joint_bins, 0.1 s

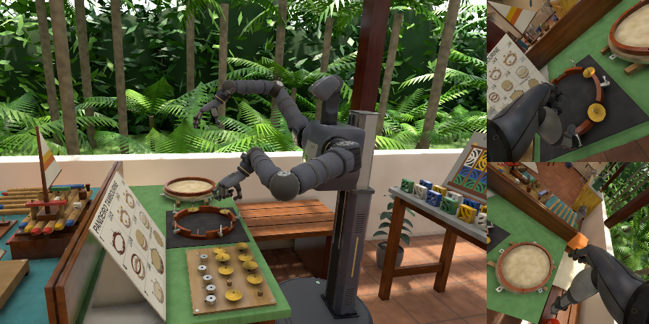R joints -20 133 33 99 110 -57 35, 549 -309 327, 0 0 -100, 100 0 0, 96, tips 15 -12 123, 21 106 124, 4 106 125, -13 107 122, -28 104 102. L joints 79 33 -85 122 44 -97 92, 491 77 80, 3 0 -100, -99 -12 -3, 32, tips 15 -15 109, 16 -80 109, 6 -44 74, -10 -40 66, -22 -39 59. Torso joints 611. Base. Camera 652 1300 581, -17 -95 -26, -99 17 4

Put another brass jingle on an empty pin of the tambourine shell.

128 128 128 128 128 128 128 255 128 128 128 128 128 128 128 128 128 128 128 128 128 128 128 126 145 130 135 128 136 119 87 128 128 128 128 128 128 128 128 128 128 128 128 128 128 128 128 128 128 128
